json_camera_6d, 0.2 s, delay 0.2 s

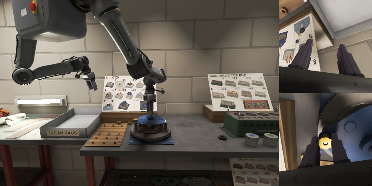R 72 123 1031, 2 98 17, 28 16 -95, 27. L -352 -36 1153, 24 88 40, -75 -10 65, 52. Base. Camera 419, -2 -98 -18
{"right": {"position": [0.072, 0.123, 1.031], "rotation": [0.959, -0.067, 0.276, 0.283, 0.162, -0.945], "gripper": 0.027}, "left": {"position": [-0.352, -0.036, 1.153], "rotation": [-0.615, 0.458, -0.641, -0.752, -0.097, 0.652], "gripper": 0.052}, "base": [0.000, 0.000, 0.000]}

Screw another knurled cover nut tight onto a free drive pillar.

{"right": {"position": [0.072, 0.123, 1.032], "rotation": [0.976, 0.021, -0.218, -0.218, 0.174, -0.960], "gripper": 0.000}, "left": {"position": [-0.352, -0.036, 1.153], "rotation": [-0.615, 0.458, -0.641, -0.752, -0.097, 0.652], "gripper": 0.052}, "base": [0.000, 0.000, 0.000]}
